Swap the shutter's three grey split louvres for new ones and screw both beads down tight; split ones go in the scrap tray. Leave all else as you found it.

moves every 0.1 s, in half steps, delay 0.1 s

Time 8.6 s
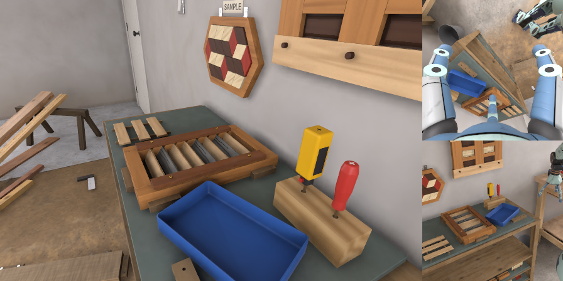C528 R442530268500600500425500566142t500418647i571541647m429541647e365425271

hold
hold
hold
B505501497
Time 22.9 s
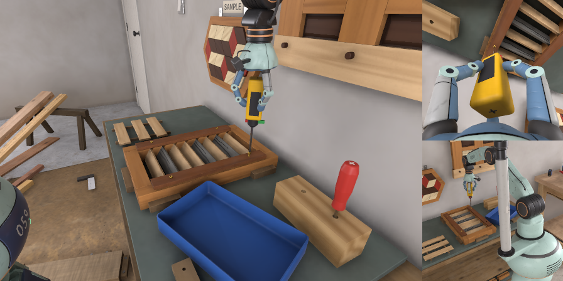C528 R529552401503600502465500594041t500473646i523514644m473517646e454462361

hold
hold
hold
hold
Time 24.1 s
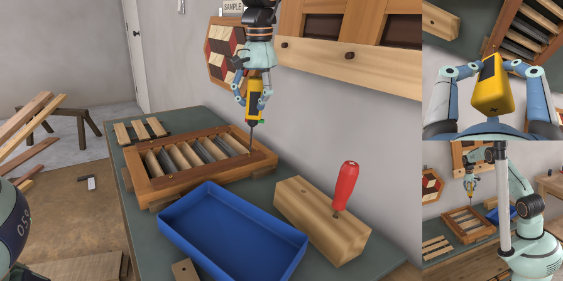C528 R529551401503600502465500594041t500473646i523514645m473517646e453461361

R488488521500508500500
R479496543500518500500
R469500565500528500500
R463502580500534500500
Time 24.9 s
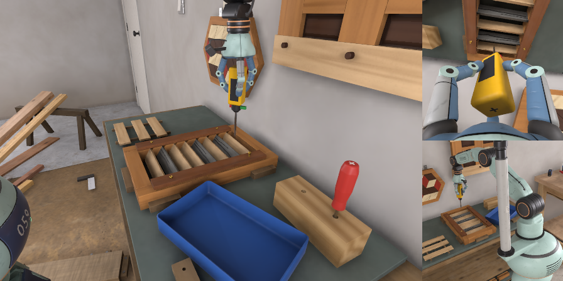C528 R518549424504600500497500600041t500473646i523514645m473517646e449464372

R459502587501536498500i469483481m534477480
R459504582503534499500
R468508567502528501500
R478512547500520500500
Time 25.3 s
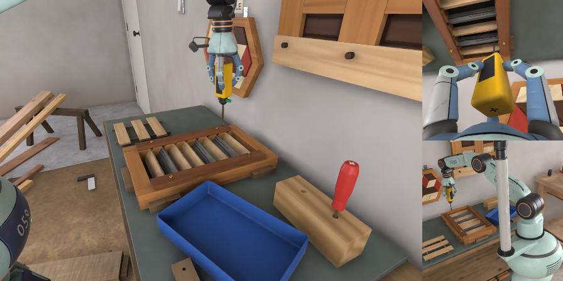C528 R508549442504600499524500597041t500473646i523514645m473517646e445471382

R489508524500510500500
R497500505
hold
hold
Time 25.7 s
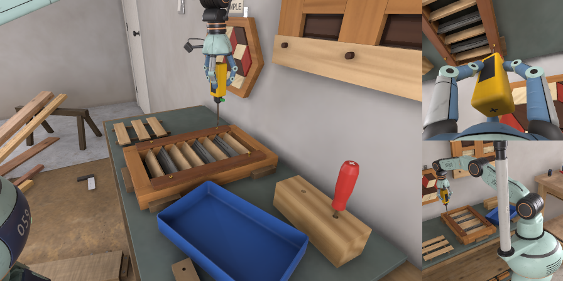C528 R505551449504600499533500594041t500473646i523515645m473517646e444476386

R500500500
hold
hold
hold
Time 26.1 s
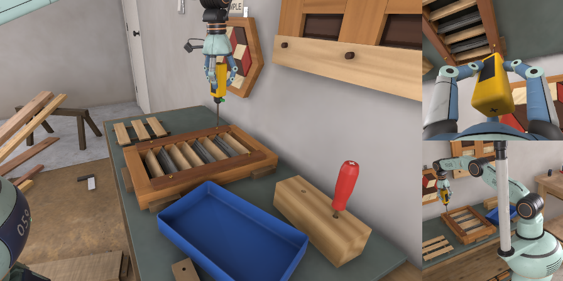C528 R505551449504600499533500594041t500473646i523515645m473517646e444476386

R498502499
R496506498503500499500
R496506498
R499506497500500500500
R501512498
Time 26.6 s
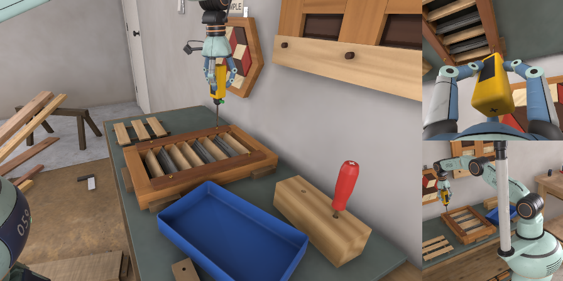C528 R505552448504600500533498594041t500473646i523515645m473517646e444474385

R500516500
R500514500
R498518499
Rt500527487m535478478
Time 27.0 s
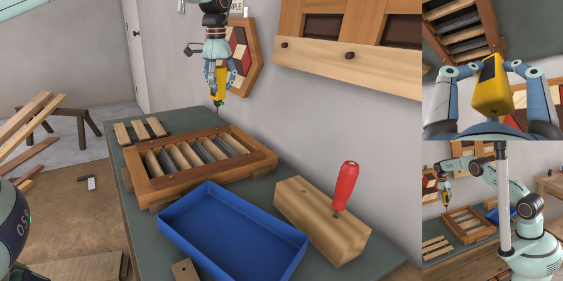C528 R505554448504600500533498594041t500473646i522515645m472517646e444475386

hold
hold
hold
R500516500i471481482m536479479
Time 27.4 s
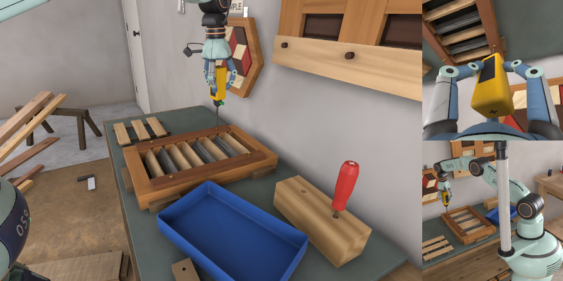C528 R505554448505600500533498594041t500474646i522515644m472516646e444475385

hold
R501516503
hold
R500516500
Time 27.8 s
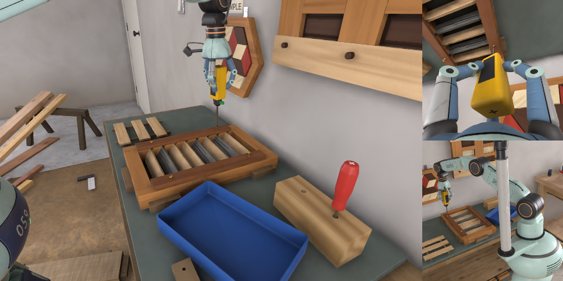C528 R505553448505600500533498594041t500474646i522515645m472517646e444475386

hold
hold
R500516500
hold
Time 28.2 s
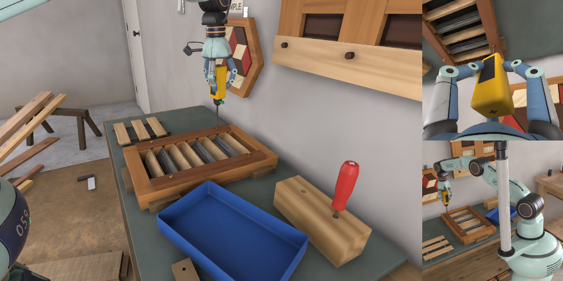C528 R505553448505600500533498594041t500474646i522515644m472517646e444475385

hold
R499518502
R499518502
R500518500
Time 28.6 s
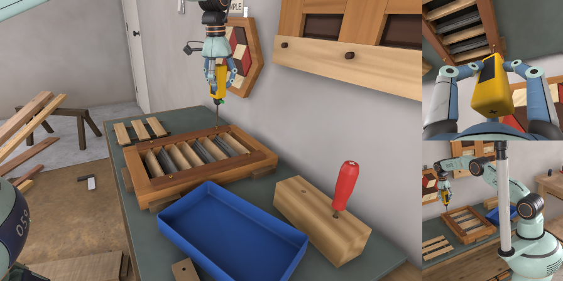C528 R505552448505600500533498594041t500474646i522515644m472517646e444475385

R500518500
R500518500
hold
R499518502
